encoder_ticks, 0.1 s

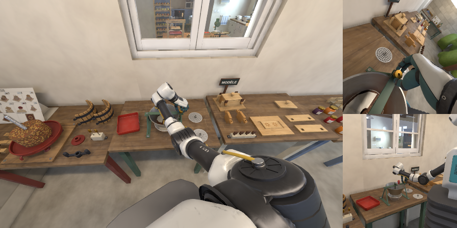R joints 42 5 57 -34 -106 96, 533 -378 185, 0 0 -100, -30 -95 0, 23, tips 16 29 124, 23 67 125, 6 66 125, -10 40 65, -21 39 59. Torso joints 456. Base. Head -29 47. Camera 62 -40 760, 60 -33 -73, -48 -87 0
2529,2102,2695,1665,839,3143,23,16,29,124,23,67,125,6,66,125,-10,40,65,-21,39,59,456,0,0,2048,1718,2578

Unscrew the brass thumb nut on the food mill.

2416,2116,2896,1695,952,2853,7,17,43,120,23,59,123,6,58,122,-10,40,62,-21,39,57,456,0,0,2048,1719,2578
